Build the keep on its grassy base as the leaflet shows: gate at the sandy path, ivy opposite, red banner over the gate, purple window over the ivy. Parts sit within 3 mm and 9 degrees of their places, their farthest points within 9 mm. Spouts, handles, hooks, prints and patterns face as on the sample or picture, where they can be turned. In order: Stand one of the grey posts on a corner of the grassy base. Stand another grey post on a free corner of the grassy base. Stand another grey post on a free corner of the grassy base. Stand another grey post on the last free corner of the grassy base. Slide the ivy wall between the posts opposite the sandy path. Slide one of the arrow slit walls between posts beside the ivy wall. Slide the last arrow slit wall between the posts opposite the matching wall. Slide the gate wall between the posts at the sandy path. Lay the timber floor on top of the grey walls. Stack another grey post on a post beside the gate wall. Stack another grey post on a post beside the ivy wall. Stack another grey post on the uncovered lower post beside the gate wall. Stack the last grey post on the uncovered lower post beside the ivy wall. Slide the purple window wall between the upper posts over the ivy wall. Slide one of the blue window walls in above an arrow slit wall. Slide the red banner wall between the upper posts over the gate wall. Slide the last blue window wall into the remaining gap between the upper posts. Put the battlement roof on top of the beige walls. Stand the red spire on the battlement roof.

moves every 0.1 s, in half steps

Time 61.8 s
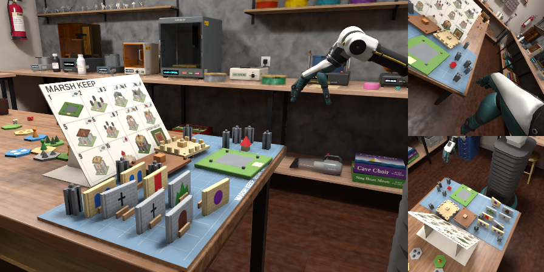C515 R593539512500600500416500555096t515488623i521606624m504606625r487607622l472604602e682519469

R499496498
hold
Ri501500500r500489501l500498501
R499498498i502500500m501500500r500458494l502476507
Rm502500500r502436467l506446496
Rm502500500r503449447l507439468
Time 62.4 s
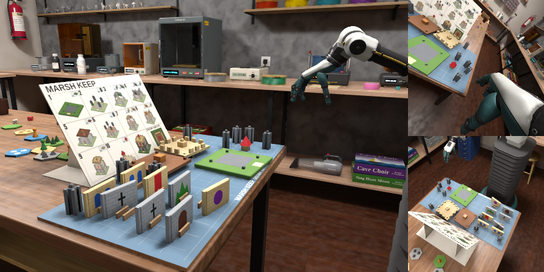C515 R592539512500600500416500555096t515488623i523605624m505606625r488563614l474578609e682519469

Ri501500500r502476456l504462454
Rl502488463
Rl500500483
Rt500501500i500499500m500499500r500501495l501500494
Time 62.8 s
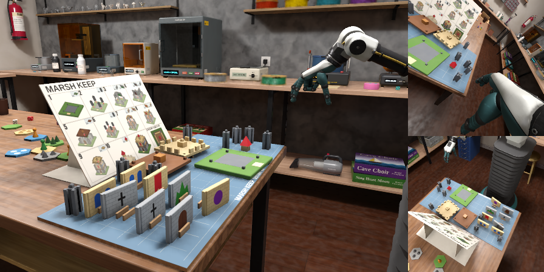C515 R592539512500600500416500555096t515488623i524605624m506606625r490539570l479539562e682519469

R487502500t500512501i500485501m500488500
R470510504500498500500i500485501
R448520507500496500500t500514501i500487500m500488500r500500499
R426530509502492501500t500512500i500489500m500488500
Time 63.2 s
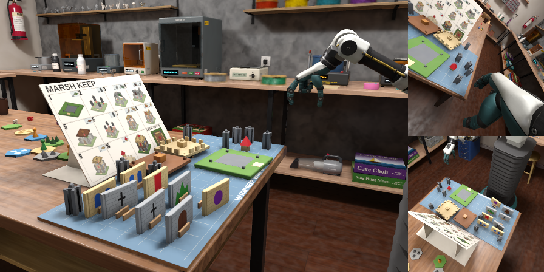C515 R587542513500600499416500554077t515500624i524590625m506594625r490540566l479539559e670527465

R414536510502492499500t500513500i500488500m500488500
R409538511501492498500t500513500i500488500m500488500
R412540509500492500500t500512500i500490500m500488500
R420542510502492501500t500509500i500495500m500493500
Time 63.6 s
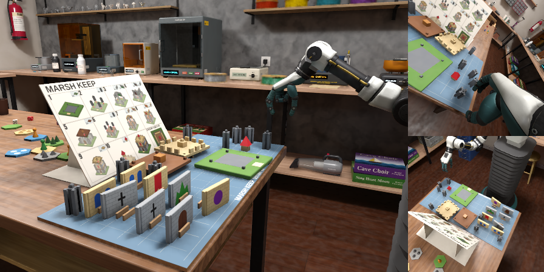C515 R567551516500600499412501548047t515516624i524576625m506579625r490540566l479539559e642533456

R439540507504494501500t500502500i500497500m500495500
R465536504502496501500t500502500m500497500
R487526502502498501500t500504499i500496499m500496499r500500499
R496510499t500499500i500499500m500499500r500500499
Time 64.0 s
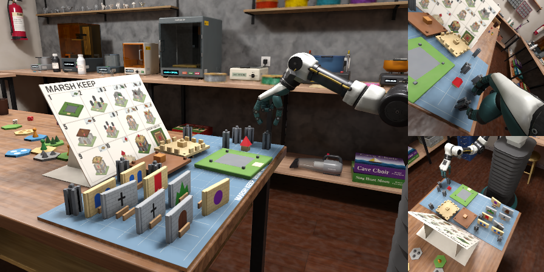C515 R558559517500600500411501545038t515520624i524573625m506573625r490540566l479539559e633533453

R501500498t500506499i500497499m500497499l500500499
Rt500499500i500501500m501500500r500500501l500501500
hold
Ri500502501m500501501l500500501
hold
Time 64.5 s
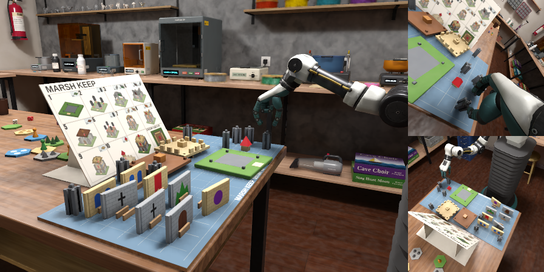C515 R558559517500600500411500545037t515521624i524573625m506573625r490540567l479539560e633533453

Rr500500499
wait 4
R501494496
hold
R501494496
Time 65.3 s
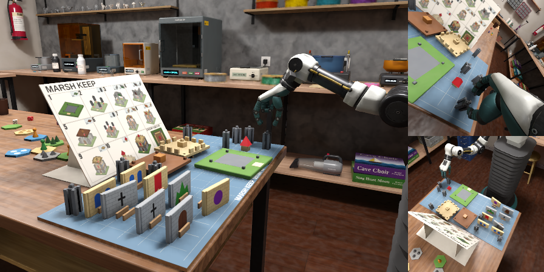C515 R558559517500600500411500545037t515521624i524573626m506573626r490540566l478539560e633533453

hold
hold
hold
R501508498
R501522498
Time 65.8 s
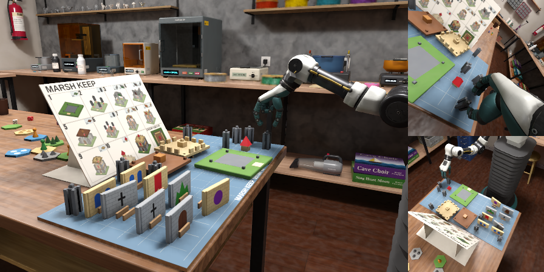C515 R558561517500600500411500545037t515521624i524573626m506573626r490540566l478539560e633533453

R501542496
R501550496
R501540496
R501522498
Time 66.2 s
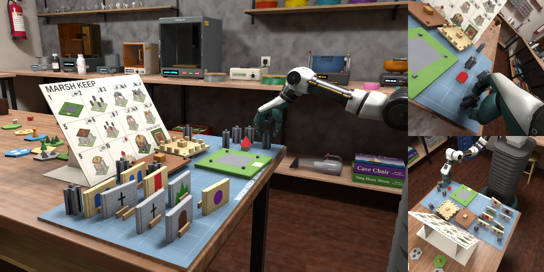C515 R558570517500600500411500545037t515521624i524573626m506573626r490540566l478539560e634534451

R499506498
hold
R501496498
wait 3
Rt500504501i500494500m500494500
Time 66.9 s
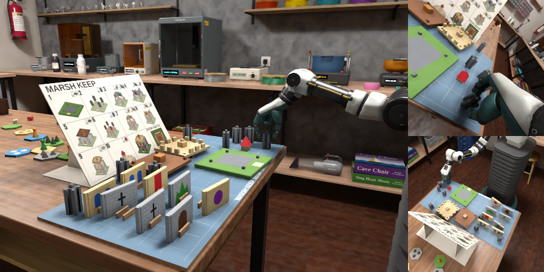C515 R558571517500600500411500545037t515521624i524573626m506573626r490540566l478539560e634535450

hold
Rt500505501i500494500m500494500
Rt500506500i500494500m500494500
Rt500506500i500494500m500494500
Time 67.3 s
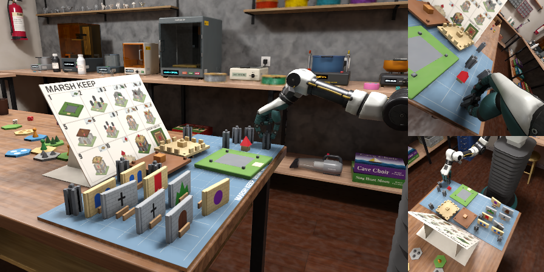C515 R558571517500600500411500545023t515527625i524565626m506565626r490540566l478539560e634535450

Rt500507500i500494500m500494500
Rt500503499i500498499m500498499
Rt501511496i499495498m500496497r500500499l501500499
Rt502519494i499492497m500492496r500500497l501500497
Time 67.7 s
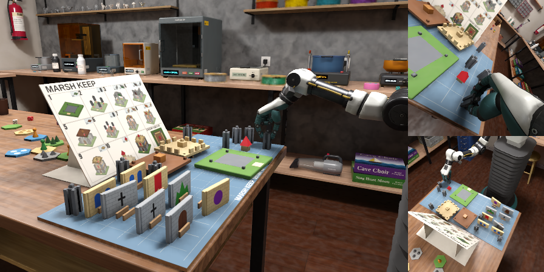C515 R558571517500600500411500545020t515528625i524563625m506563625r490540565l479539559e634535450

Rt502524492i498489496m499490495
R501484496t502522493r500500497l501500497
R501464496m499489496r500500497l501500497
R514452488500504500500
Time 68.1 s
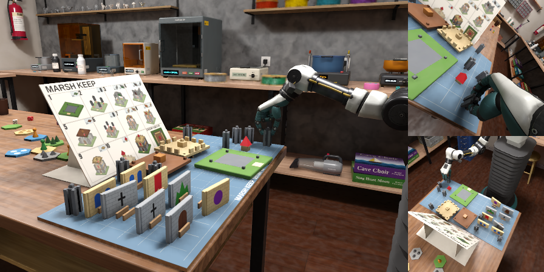C515 R558566517500600500411500545018t515529624i523562625m506562625r490540561l479539555e634534451

R538452470500510500500m500490496r500500497l500500498
R564460452500514500500r500501497l500500498
R578472442500516500500
R583482437500518500500r500501498l500501498
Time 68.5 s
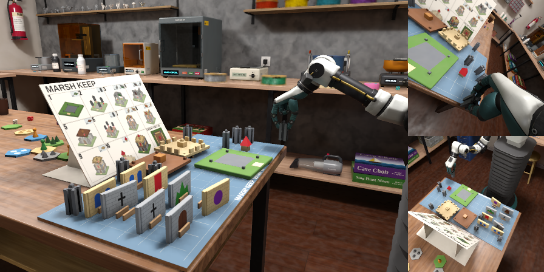C515 R573559506500600501416499555018t515529624i523562625m506562625r490541558l479539553e647539447

R585488438498518499500
R583488439498518499500r500501498
R580488440498518499500
R567490449500514500500l500501499
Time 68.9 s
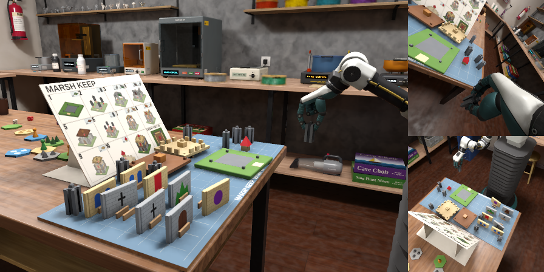C515 R590557494499600500424499565018t515529624i523562625m506562625r490542557l479540552e668542440

R551492461501510498500r499501499
R533494474499508498500
R512498487
hold
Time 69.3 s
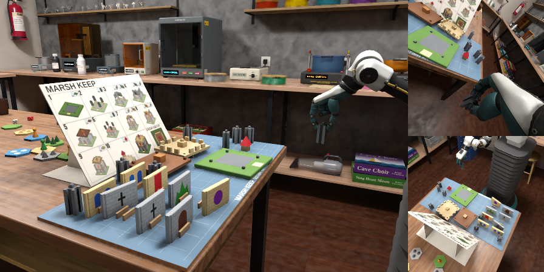C515 R596557489500600500427500569018t515529624i523562625m506562625r490542556l478541551e677541436

hold
R498496499
B503500503
B510500513
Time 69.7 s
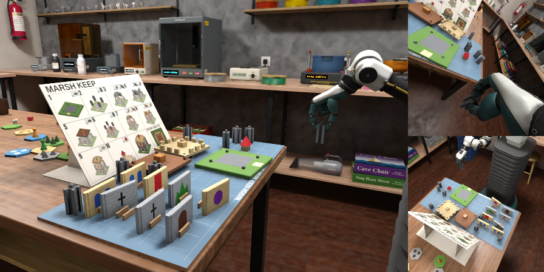C515 R595556490500600500427500568018t515529624i523562625m506562625r490542556l478541551e676541437

B521501526
B532502538
B539502547
B544503553
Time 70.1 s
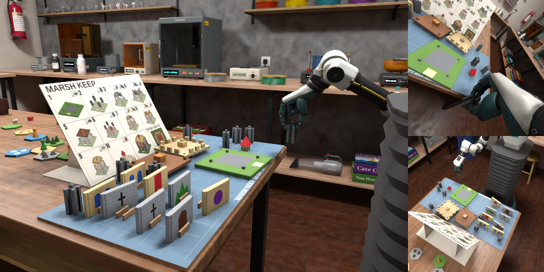C515 R567557491500600500419500559018t515529624i523562625m506562625r490542556l478541551e657542447

B545503554
B542503552
B536503545
B528502535
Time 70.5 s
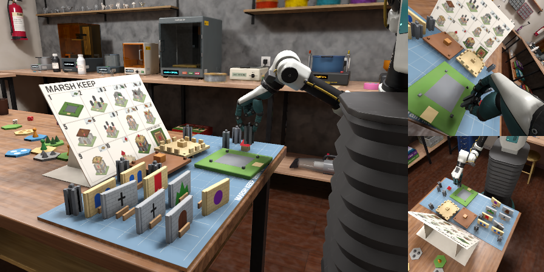C515 R534557488501600500411501546018t515529624i523562625m506562625r490542556l478541551e629541458

B518501523
B507500509
hold
hold
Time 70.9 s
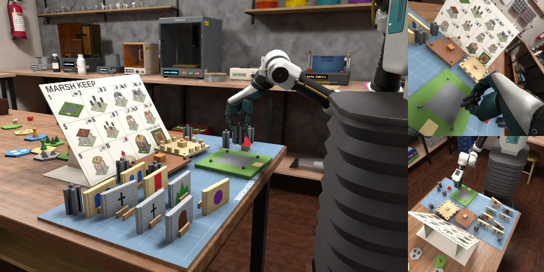C515 R529556486500600500410500543018t515529624i523562625m506562625r490542556l478541551e623541461

hold
hold
hold
hold
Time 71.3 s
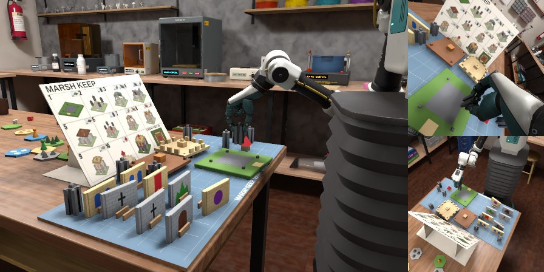C515 R529557486500600500410500543018t515529624i523562625m506562625r490542556l478541551e622541460

hold
hold
R519498491500504500500
R540502485500506500500
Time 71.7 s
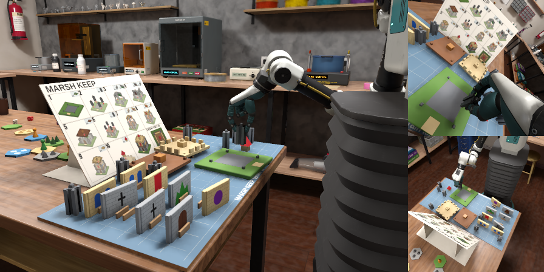C515 R532557485500600500411500545018t515529624i523562625m506562625r490542556l478541551e624541460

R561506478502510501500
R569512477500512500500
R552522480500510500500
R524530488
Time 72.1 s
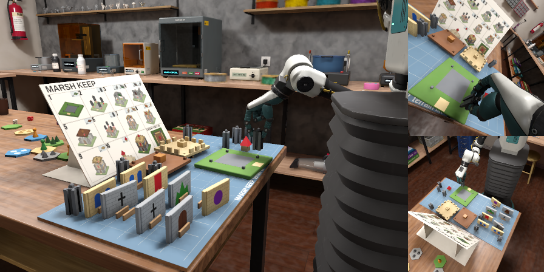C515 R544561482500600500414500551018t515529624i523562625m506562625r490542556l478541551e639538458

R506522493
R499508498
R498500499500502500500
hold
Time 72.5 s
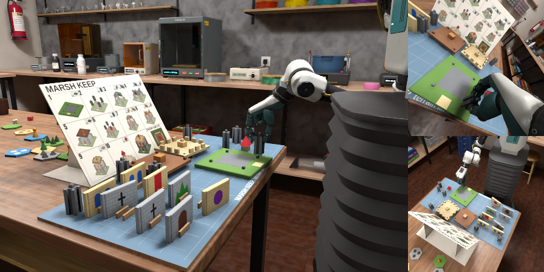C515 R545563482500600500415500552018t515529624i523562625m506562625r490542556l478541551e641538455

hold
hold
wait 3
R494498498
Rt501522493i499490497r500501500l500501500
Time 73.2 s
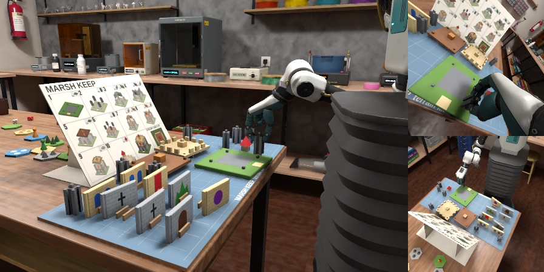C515 R544563482500600500415500552018t515529624i523562625m506562625r490542556l478541551e640538454

hold
hold
R496500499
R492502500
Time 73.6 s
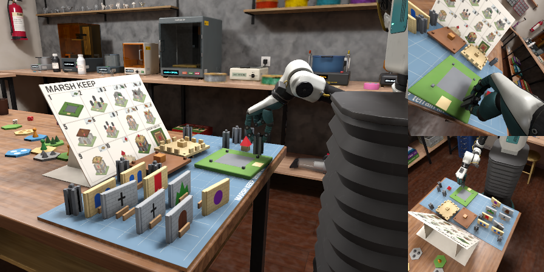C515 R544564482500600500415500552018t514529624i524562625m506562625r490543556l478542551e640539454

R494502498
R497502497
R499502498
R498502499
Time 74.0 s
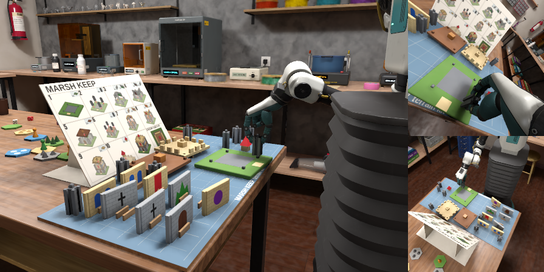C515 R543565482500600500415500552018t514529624i524562625m506562625r490543556l478542551e639539453

R498504499
R499506498
R499512496
R501520496
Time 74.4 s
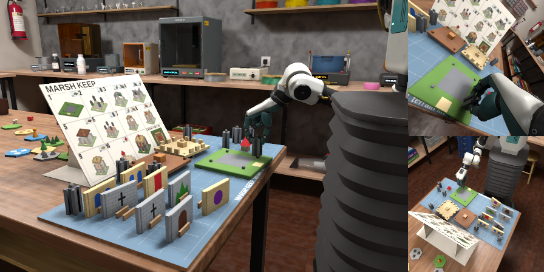C515 R543565482499600500415499552018t514530624i524562625m506563625r490543556l478542551e639540452

R501520498499500498500
hold
hold
hold
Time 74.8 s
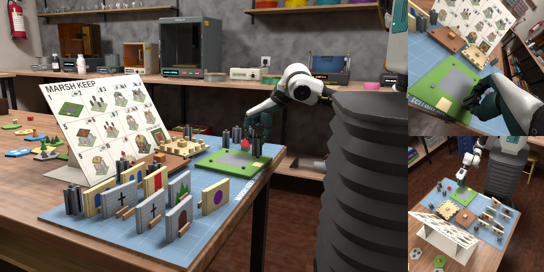C515 R543566482499600500415499552017t513530624i524562625m506563625r490543556l478542551e639540452

R502506499
R502494499
R501490498
R499488498
